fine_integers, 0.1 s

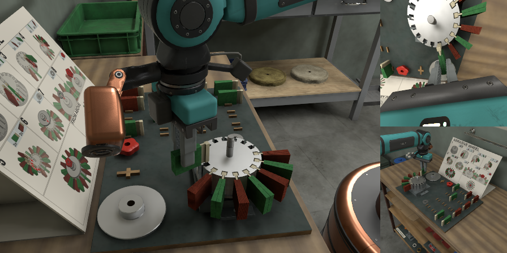R 773 263 123, 0 0 -100, -49 87 0, 13. Camera 755 647 441, 2 -82 -57, -100 -1 -1
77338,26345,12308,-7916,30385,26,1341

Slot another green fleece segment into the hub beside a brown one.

77252,26350,11954,-7914,30386,26,36
